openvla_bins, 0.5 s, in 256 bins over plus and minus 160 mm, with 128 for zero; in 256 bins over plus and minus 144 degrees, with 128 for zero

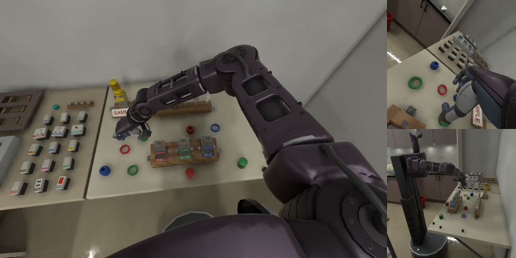R -227 37 615, 1 54 84, -100 8 -4, 29, tips 13 10 94, 13 67 93, 5 37 62, -8 34 55, -18 32 50. Base. Head -19 58. Camera 659, 0 -54 -84

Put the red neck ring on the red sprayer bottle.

81 153 185 128 129 129 100 128 121 125 127 137 128 128 128 129 128 128 130 128 128 129 128 128 128 128 128
